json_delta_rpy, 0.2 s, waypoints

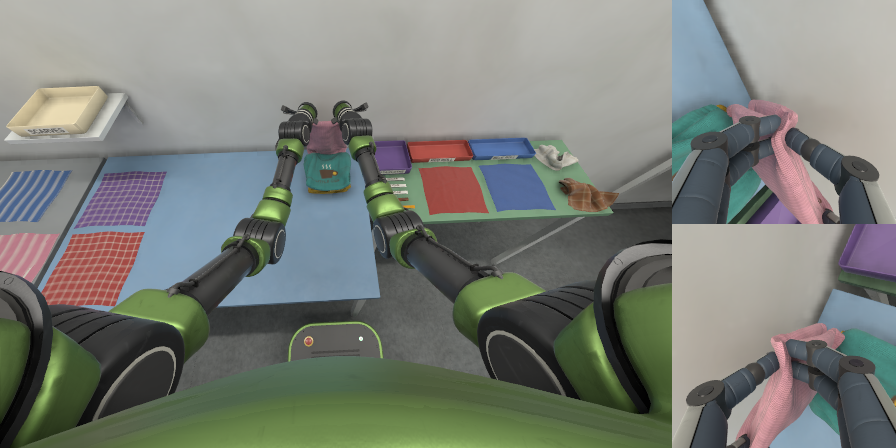R 879 -62 993, 69 -1 -72, -65 -43 -62, 3, tips 0 -11 143, 12 9 144, -12 10 145. L 878 67 992, 69 1 -72, 65 -44 62, 2, tips 0 9 142, 12 -10 145, -12 -10 145. Base. Camera 102 -3 1604, 47 -2 -88, -4 -100 0

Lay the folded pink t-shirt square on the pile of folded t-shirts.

{"right": {"position": {"x": -26.6, "y": 0.2, "z": -6.5}, "rotation": {"roll": -0.2, "pitch": 0.1, "yaw": 0.5}, "grip": 0.00, "thumb": {"thumb_x": 0.0, "thumb_y": 16.2, "thumb_z": -7.8}, "index": {"index_x": 0.0, "index_y": -13.0, "index_z": -5.7}, "middle": {"middle_x": 0.0, "middle_y": -12.5, "middle_z": -5.4}}, "left": {"position": {"x": -26.3, "y": 0.3, "z": -5.9}, "rotation": {"roll": 0.1, "pitch": 0.0, "yaw": -0.1}, "grip": 0.00, "thumb": {"thumb_x": 0.0, "thumb_y": -15.4, "thumb_z": -7.7}, "index": {"index_x": 0.0, "index_y": 13.1, "index_z": -6.0}, "middle": {"middle_x": 0.0, "middle_y": 13.4, "middle_z": -5.9}}, "base": {"forward": -0.1, "left": 0.2, "turn_left": 0.0}}
